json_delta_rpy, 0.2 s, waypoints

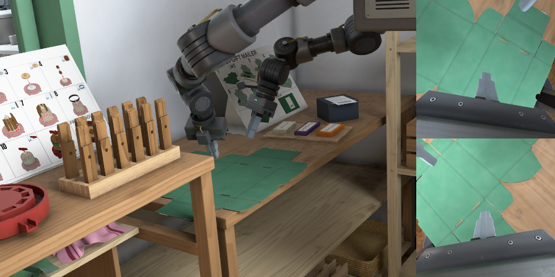R 605 -75 814, 24 41 -88, 87 -50 0, 0. L 596 119 814, 15 -41 -90, -94 -33 0, 0. Base. Camera -420 1337 1331, 62 -73 -28, -78 -62 -10

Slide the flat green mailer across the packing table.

{"right": {"position": {"x": 0.3, "y": -0.3, "z": -0.3}, "rotation": {"roll": 0.3, "pitch": 0.0, "yaw": 0.1}}, "left": {"position": {"x": 0.1, "y": 0.0, "z": -0.1}, "rotation": {"roll": 0.1, "pitch": -0.1, "yaw": 0.3}}, "base": {"forward": 0.6, "left": 0.0, "turn_left": 0.0}}
